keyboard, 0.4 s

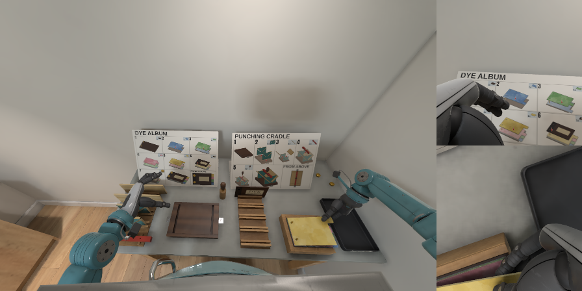R 432 633 198, -79 40 -46, 44 90 2, 3, tips 16 38 124, 23 57 125, 8 56 126. L -202 486 253, 58 63 51, 42 31 -85, 96, tips 15 12 123, 21 -106 124, 4 -106 125. Base. Camera 716, 0 72 70, 100 0 0

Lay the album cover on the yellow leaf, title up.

R> d11 f2 k2 l6 z15 thumb 0 -7 0 index 0 5 0 middle -1 7 0
